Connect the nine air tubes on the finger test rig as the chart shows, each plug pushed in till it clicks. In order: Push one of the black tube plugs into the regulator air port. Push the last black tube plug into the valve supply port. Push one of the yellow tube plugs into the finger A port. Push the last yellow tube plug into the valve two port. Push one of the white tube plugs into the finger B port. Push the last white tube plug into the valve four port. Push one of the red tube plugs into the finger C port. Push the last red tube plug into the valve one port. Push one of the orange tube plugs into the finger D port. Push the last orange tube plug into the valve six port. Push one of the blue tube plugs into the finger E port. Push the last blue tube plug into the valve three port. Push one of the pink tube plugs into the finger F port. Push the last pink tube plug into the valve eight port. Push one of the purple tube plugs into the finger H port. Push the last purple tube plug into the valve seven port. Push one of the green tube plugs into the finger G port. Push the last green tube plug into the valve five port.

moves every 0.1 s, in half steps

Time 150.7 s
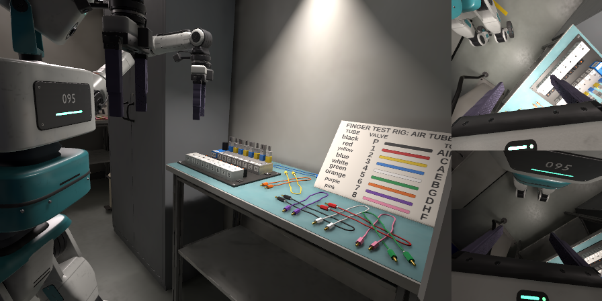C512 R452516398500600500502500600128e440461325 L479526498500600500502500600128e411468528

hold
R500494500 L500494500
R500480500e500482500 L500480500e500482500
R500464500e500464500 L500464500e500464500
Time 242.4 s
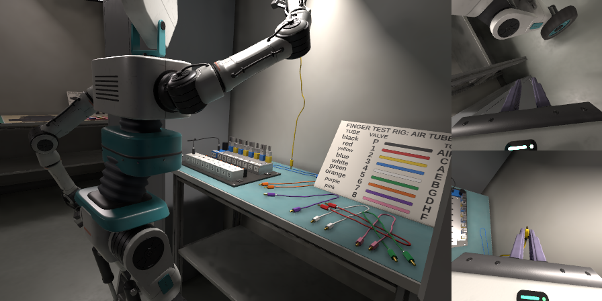C512 R574457554527557578569433526012e545465443 L374678543548585521420552471030e338553496

hold
hold
hold
hold
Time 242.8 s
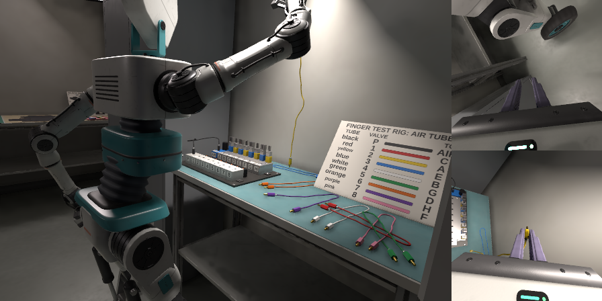C512 R574457554527557578569433526012e545465443 L374678543548585521420552471030e338553496

hold
hold
hold
hold
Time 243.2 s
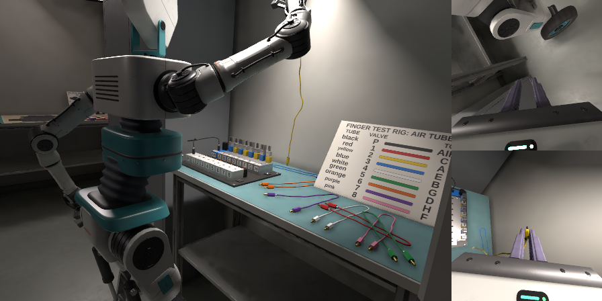C512 R574457554527557578569433526012e545465443 L374678543548585521420552471030e338553496

hold
hold
hold
hold
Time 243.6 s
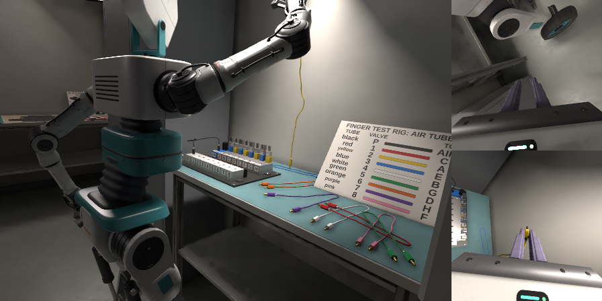C512 R574457554527557578569433526012e545465443 L374678543548585521420552471030e338553496

hold
hold
hold
hold
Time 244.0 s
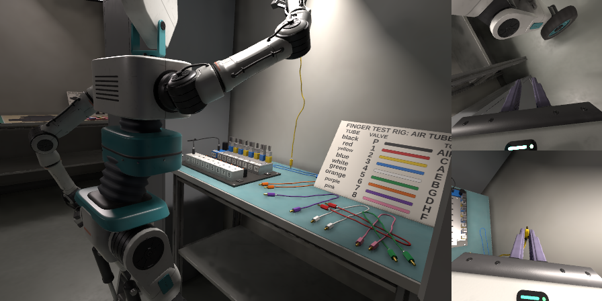C512 R574457554527557578569433526012e545465443 L374678543548585521420552471030e338553496

hold
hold
hold
hold
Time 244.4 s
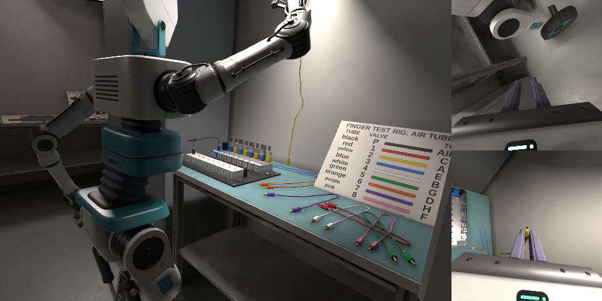C512 R574457554527557578569433526012e545465443 L374678543548585521420552471030e338553496

hold
hold
hold
hold
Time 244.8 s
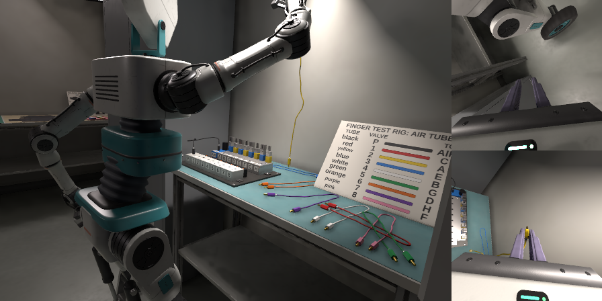C512 R574457554527557578569433526012e545465443 L374678543548585521420552471030e338553496

hold
hold
hold
R487506471496490498500
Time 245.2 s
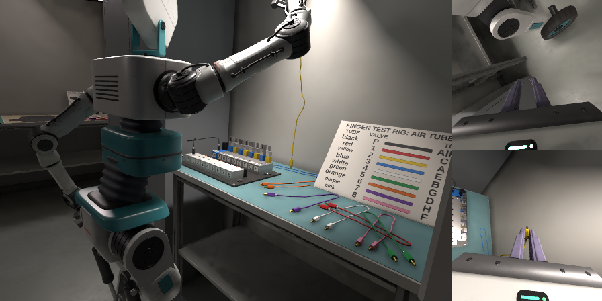C512 R573458553526558578569433527012e545465443 L374678543548585521420552471030e338553496

R471510441490480497500
R467510423487478495500
R463512422485478496500
R459514420485476496500e504506449
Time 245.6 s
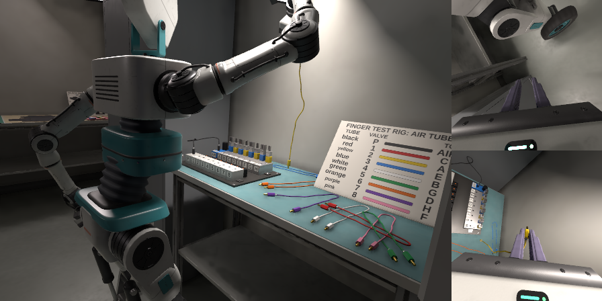C512 R566460537516564576560433544012e548468433 L374678543548585521420552471030e338553496

R456514416485476496500e502506449
R453512409485476496500e500508448
R449512407485476494500e498510448
R443512406485478494500e496510450
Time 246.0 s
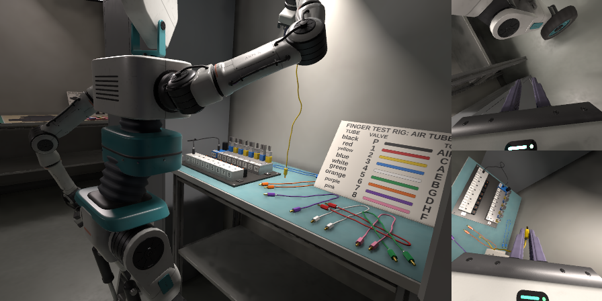C512 R556463517506570571548436560012e548471420 L374678543548585521420552471030e338553496

R441512406485478494500e495510452
R443512408485478494500e493510455
R446512412485478494500
R450512415487476493500
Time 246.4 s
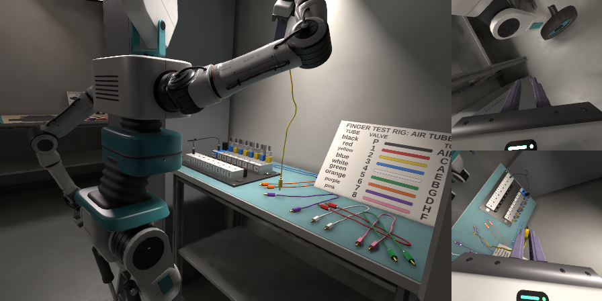C512 R544465497500577564533440572012e547474409 L374678543548585521420552471030e338553496

R455514421487476491500
R456522429485476490500
R457532439485476490500
R457546459486474487500
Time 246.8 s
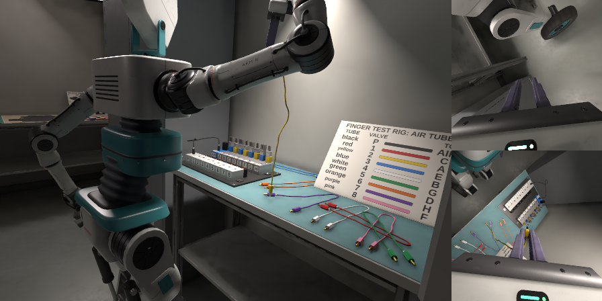C512 R535470483496582557517444581012e546477403 L374678543548585521420552471030e338553496

R460558480486474487500
R460564505486476487500e501510494
R461562525488476487500
R458556537490478487500
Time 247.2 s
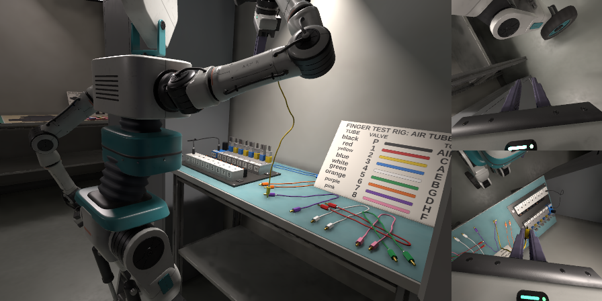C512 R525485484495588547493452588012e546479402 L374678543548585521420552471030e338553496

R453548544493480489500
R449538548493480489500
R449532550493480489500
R456530553494480487500
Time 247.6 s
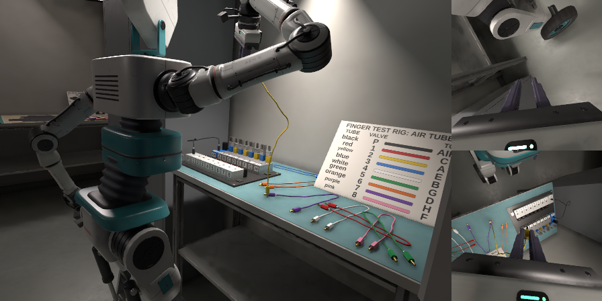C512 R514494495497591541475459588012e549475412 L374678543548585521420552471030e338553496

R462530559494480487500e501472562
R474530567496480486500
R485528566496482486500
R493518541499490490500
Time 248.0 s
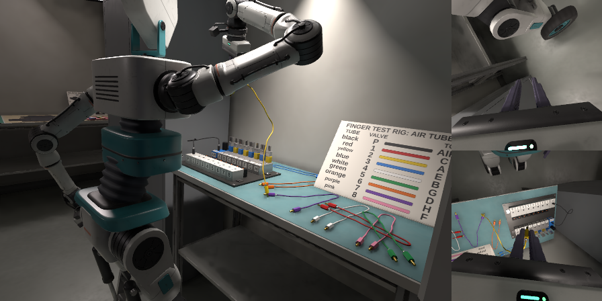C512 R509500508501593537459467585012e549470427 L374678543548585521420552471030e338553496

hold
R500500498
hold
hold
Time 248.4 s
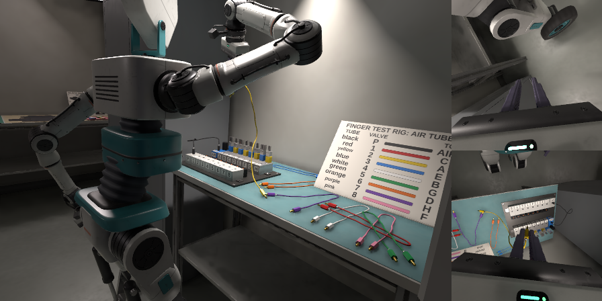C512 R509501509502592538459466584012e549470429 L374678543548585521420552471030e338553496

hold
R503502506500498500500
R510512533497492494500
R517524564497484488500
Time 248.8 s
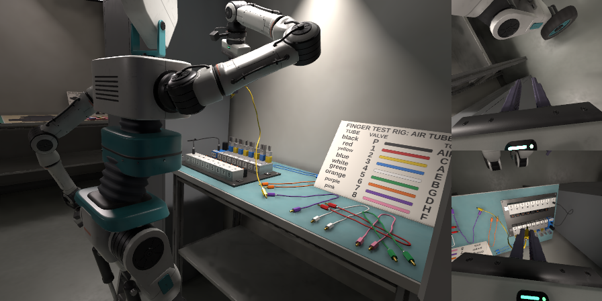C512 R510502514503593537454468583012e549470432 L374678543548585521420552471030e338553496

R523528580496482484500
R527528579498484484500
R529530579500482484500e494504555
R528534583502482484500e492506555
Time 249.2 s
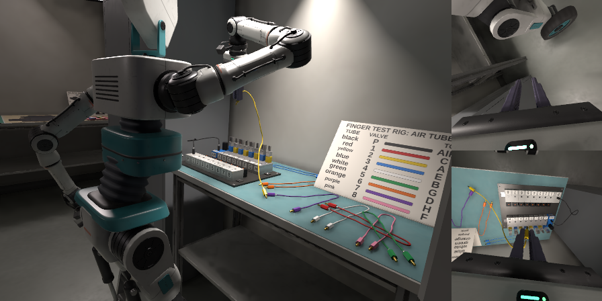C512 R516509532508593535439476576012e548471446 L374678543548585521420552471030e338553496

R516542589502480482500e489510562
R502550590502480482500e485512566
R490556586504480481500
R479562579506480481500
